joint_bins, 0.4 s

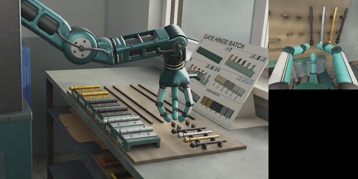R joints 97 48 53 27 -85 112, 38 -571 74, -18 0 -98, -86 48 15, 25, tips 0 -21 153, 18 10 152, -18 10 152. Torso joints 725. Base. Camera -1002 5 476, 89 -37 -26, -38 -93 5

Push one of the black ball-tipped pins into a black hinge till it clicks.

128 128 122 128 134 125 43 128 128 128 128 128 128 128 128 128 128 128 128 128
